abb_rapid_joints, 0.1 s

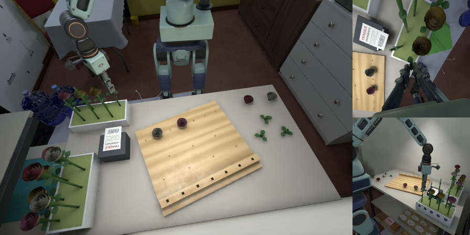R joints 29 36 -19 104 16 42 -12, 387 -334 981, 0 0 -100, -70 -71 0, 12. Torso joints 450. Base. Camera 904 -18 1524, -53 -3 -85, 2 100 -5
MoveAbsJ [28.7,36.1,-18.7,104.1,16.4,42.5,-11.8], vmax, fine, tool0;
g_MoveTo 12.2;
Set_torso [450.1];
Set_base [0.0,0.0,0.0];

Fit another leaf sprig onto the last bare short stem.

MoveAbsJ [29.1,37.8,-18.2,104.4,17.3,40.6,-11.7], vmax, fine, tool0;
g_MoveTo 11.5;
Set_base [-0.2,-0.1,0.0];
